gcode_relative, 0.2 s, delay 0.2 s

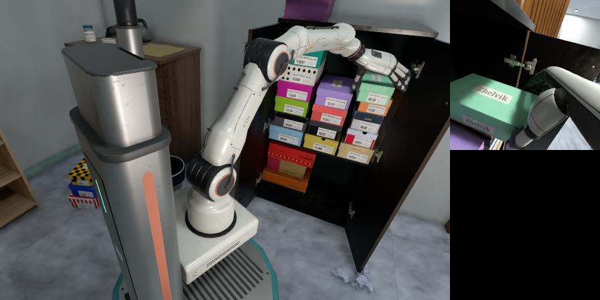R 862 -91 908, 50 -5 -87, 42 -86 29, 136, tips 21 -18 174, 29 152 175, 5 152 177, -18 152 172, -39 146 146. Base. Camera -293 -448 1227, 56 62 -55, 76 -65 4

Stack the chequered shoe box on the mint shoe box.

G91 G1 X-18.1 Y-7.4 Z6.5 A0.9 B-0.4 C-0.3 S136.3
